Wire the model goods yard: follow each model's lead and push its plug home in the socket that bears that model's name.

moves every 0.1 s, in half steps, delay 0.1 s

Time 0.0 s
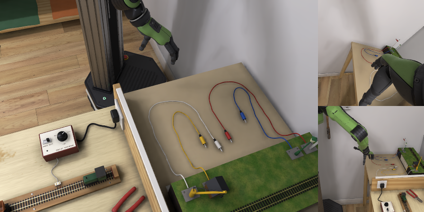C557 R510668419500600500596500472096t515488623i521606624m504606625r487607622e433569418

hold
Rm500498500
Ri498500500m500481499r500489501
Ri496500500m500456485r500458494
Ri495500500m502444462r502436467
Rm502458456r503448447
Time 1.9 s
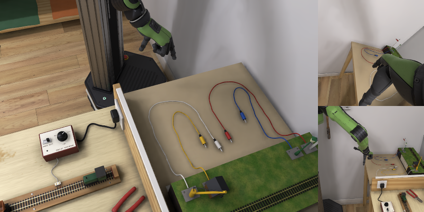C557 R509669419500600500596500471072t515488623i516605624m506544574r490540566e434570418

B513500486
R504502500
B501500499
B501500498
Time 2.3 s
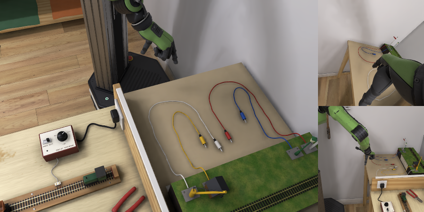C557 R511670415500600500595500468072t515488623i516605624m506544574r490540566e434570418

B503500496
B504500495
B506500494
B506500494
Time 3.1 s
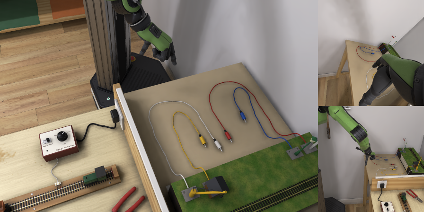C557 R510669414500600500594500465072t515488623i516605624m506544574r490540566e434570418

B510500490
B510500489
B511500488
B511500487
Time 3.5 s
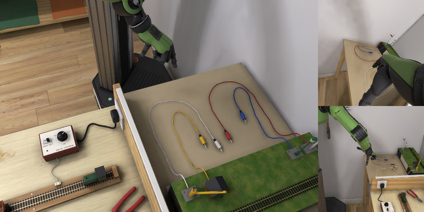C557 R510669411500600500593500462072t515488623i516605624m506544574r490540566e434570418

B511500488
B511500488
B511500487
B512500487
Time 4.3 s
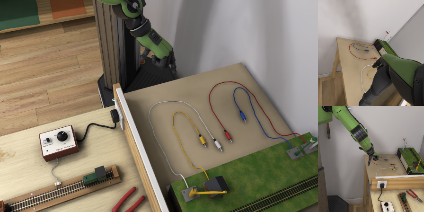C557 R510669406500600500590500456072t515488623i516605624m506544574r490540566e435570418

B510500488
B509500489
B509500490
B509500491
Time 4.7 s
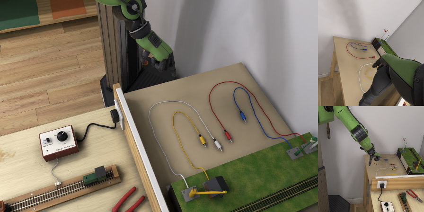C557 R510669403500600500588500453072t515488623i516605624m506544574r490540566e435570418

B508500492
B507500492
B506500493
B505500494
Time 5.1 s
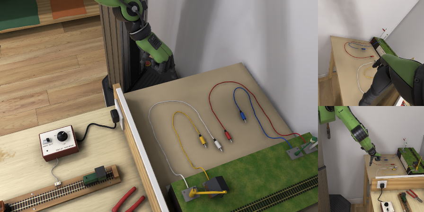C557 R510669401500600500587500451072t515488623i516605624m506544574r490540566e435570418

B504500496
B503500496
B503500497
hold
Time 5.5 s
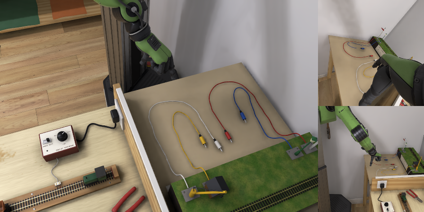C557 R510669400500600500586500450072t515488623i516605624m506544574r490540566e435570418

hold
hold
hold
hold
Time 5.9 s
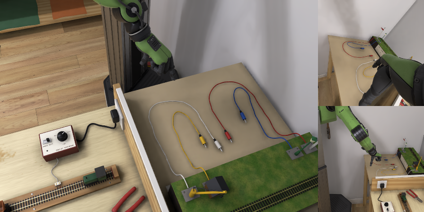C557 R510669400500600500586500449072t515488623i516605624m506544574r490540566e435570418

hold
hold
hold
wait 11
B493500500
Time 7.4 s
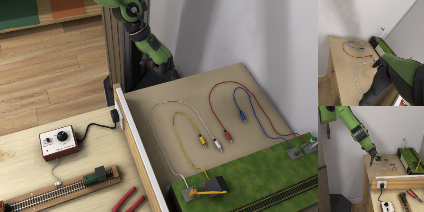C557 R510669400500600500586500449072t515488623i516605624m506544574r490540566e435570418

B478500500
B462500500
B451500501
B448500501
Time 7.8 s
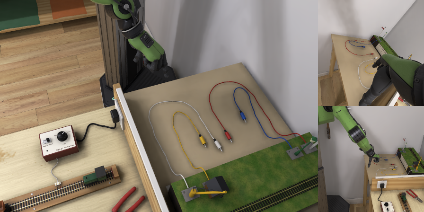C557 R499669406500600500586500449072t515488623i516605624m506544574r490540566e424570424

B453500500
B467500500
hold
B497500494
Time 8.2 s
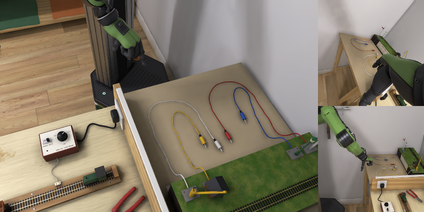C557 R485669415501600500586499449072t515488623i516605624m506544574r490540566e412571432

B501500482
B501500467
R492498505 B501500454
B500500442
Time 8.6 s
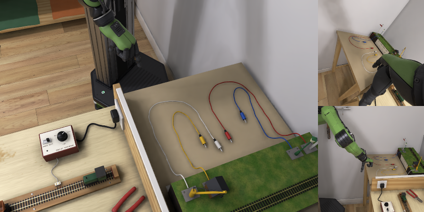C557 R477669413500600500582500443072t515488623i516605624m506544574r490540566e404570437

R496500500 B499500433
B500500426
B500500421
B500500419
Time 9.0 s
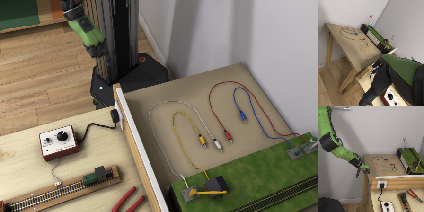C557 R452669415500600500569500427072t515488623i516605624m506544574r490540566e386570453

B500500419
B500500421
B500500425
R502500500 B500500433
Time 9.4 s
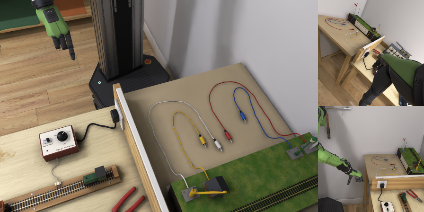C557 R425669424500600500551500414072t515488623i516605624m506544574r490540566e370570475

B500500442
R502500500 B500500453
B500500466
B500500479
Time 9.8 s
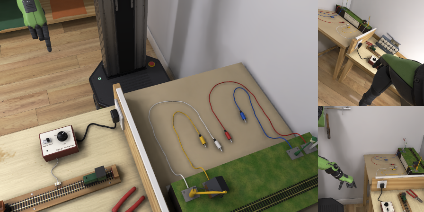C557 R410669432500600500538500408072t515488623i516605624m506544574r490540566e362570491

R504498498 B502500492
B511500499
B526500501
B542500501
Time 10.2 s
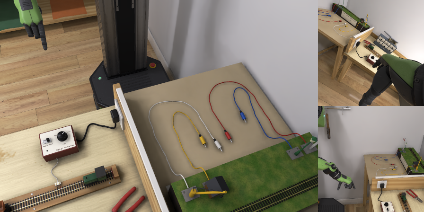C557 R410669430500600499537499407072t515488623i516605624m506544574r490540566e363570488

B553500500
B558500500
B556500500
B548500500
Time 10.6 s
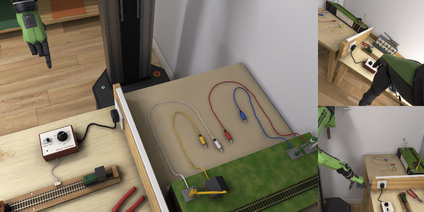C557 R419669407500600500537500407072t515488623i516605624m506544574r490540566e371570467

B535500500
B518500500
B505500503
B499500510
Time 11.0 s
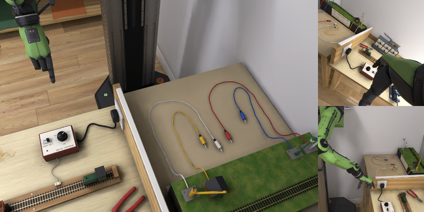C557 R423669398500600500537500407072t515488623i516605624m506544574r490540566e375570458

B499500521
B500500532
B500500541
B500500550
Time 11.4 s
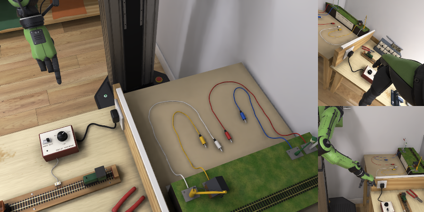C557 R431669394500600500544500410072t515488623i516605624m506544574r490540566e379570450

R502498500 B500500558
B500500565
R502498502 B500500571
B500500576
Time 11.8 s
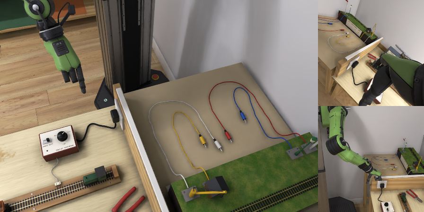C557 R451669386500600500560500420072t515488623i516605624m506544574r490540566e390570431

B500500581
B500500584
B500500586
B500500587
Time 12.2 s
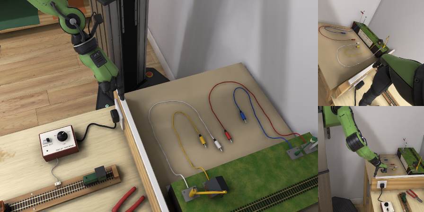C557 R480669380500600500577500436072t515488623i516605624m506544574r490540566e409570410

B500500587
B500500585
B500500581
B500500577
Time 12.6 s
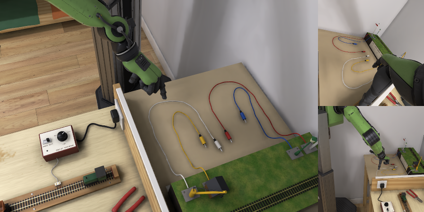C557 R509669381500600500590500456072t515488623i516605624m506544574r490540566e434570393

B500500572
B500500566
B500500559
B500500551
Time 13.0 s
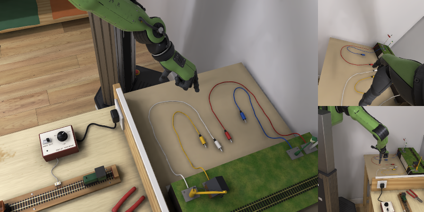C557 R532669388500600500597500474072t515488623i516605624m506544574r490540566e455570385

B500500542
B500500532
R498502500 B500500522
B500500512
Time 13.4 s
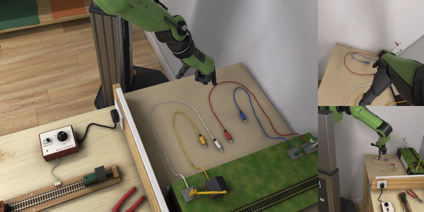C557 R543669392500600500599500484072t515488623i516605624m506544574r490540566e467570382

hold
hold
hold
R507498491494494499500t500508501i500492501 B500500500
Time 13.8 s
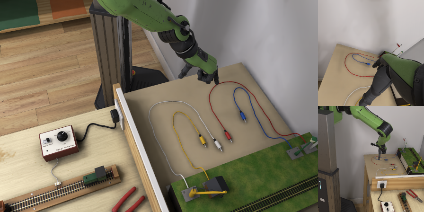C557 R543669393500600500599500485072t515488623i516605624m506544574r490540566e468570382

R514498479486488497500t500512501i500489501
R521498466480482498500t500512501i500488501
R525496458476478496500t500511498i499487492
R530494451469474495500t500511491i500486486
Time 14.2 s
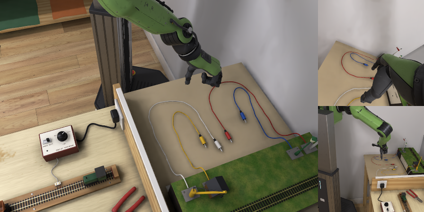C557 R547669386503599488600497496050t515502624i515590624m506544574r490540566e469571382

R534494447465472495500t501513483i501488483
R536494445465470495500t500510485i501490490
R533492441465470495500t500511490i501490496
R533490441465470495500t501511496i501490499
